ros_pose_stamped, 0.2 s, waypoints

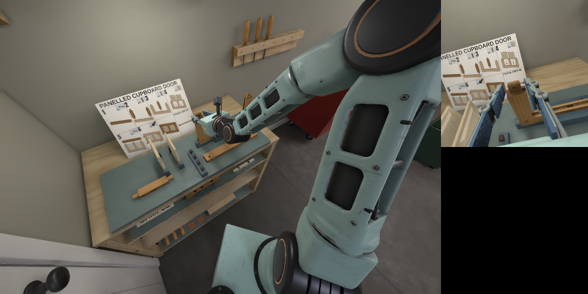R 490 381 1062, 61 68 -42, 74 -67 0, 47. Base. Camera -7 154 1525, 60 16 -79, 26 -97 0
pose: {position: {x: 0.4900, y: 0.3806, z: 1.0624}, orientation: {x: -0.769, y: -0.344, z: -0.492, w: 0.219}}
gripper: {position: 0.0466}
base: {forward: 0.0000, left: 0.0000, turn_left: 0.000}

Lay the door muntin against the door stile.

pose: {position: {x: 0.4851, y: 0.3756, z: 1.0659}, orientation: {x: -0.769, y: -0.344, z: -0.492, w: 0.219}}
base: {forward: -0.0002, left: 0.0001, turn_left: 0.000}
